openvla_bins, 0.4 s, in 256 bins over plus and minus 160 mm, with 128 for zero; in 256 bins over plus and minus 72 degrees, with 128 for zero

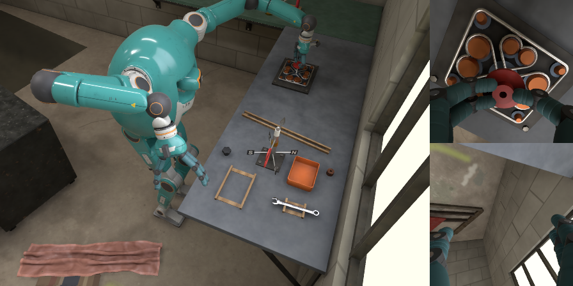R -99 114 962, 22 91 34, 96 -14 -24, 126, tips 0 -75 146, 12 74 147, -12 74 147. L 429 -404 1694, 0 61 79, 8 79 -61, 17, tips 0 21 130, 12 -13 131, -12 -13 132. Base. Camera 1075, 2 -66 -75

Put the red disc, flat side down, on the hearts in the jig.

128 128 128 128 128 128 255 128 128 128 128 128 128 128 128 128 128 135 139 128 128 128 5 128 128 128 128 128 128 128 128 128 128 128 128
